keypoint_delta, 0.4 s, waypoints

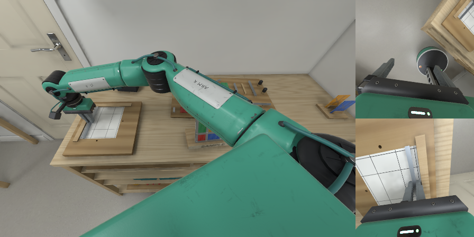R -411 509 389, 0 100 0, -100 0 -3, 9. L -507 273 27, 0 100 0, 88 0 47, 110. Base. Head -28 52. Camera 546, 0 79 62, 100 0 0

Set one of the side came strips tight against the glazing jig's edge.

R500501503491500500508500501 L500500500500500500500500500 B500500500
